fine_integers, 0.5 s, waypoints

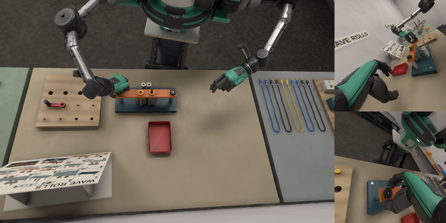R 415 -198 139, -1 1 -100, -91 42 1, 44, tips 15 17 124, 24 77 126, 7 77 125, -10 40 66, -21 39 60. L 338 243 175, 32 -39 -87, -55 67 -50, 50, tips 15 -14 124, 24 -79 126, 6 -79 126, -10 -41 66, -22 -39 59. Base. Camera 827 5 924, -41 3 -91, -13 99 9
41455,-19804,13921,16876,-26395,-180,4448,1498,1722,12442,2411,7676,12568,665,7663,12549,-979,4047,6630,-2101,3934,5976,33847,24345,17488,-9663,27094,-7234,5013,1510,-1417,12424,2383,-7941,12568,615,-7919,12566,-1005,-4052,6575,-2159,-3880,5945,0,0,0

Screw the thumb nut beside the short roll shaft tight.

41282,-19843,13855,16824,-26411,-139,3555,1498,2222,12442,2411,7076,12568,665,7163,12549,-981,4050,6566,-2164,3944,5928,33841,24321,17500,-9663,27091,-7232,5022,1461,-1387,12423,2408,-7996,12564,612,-7924,12563,-1008,-4060,6586,-2135,-3873,5939,8,-16,-1
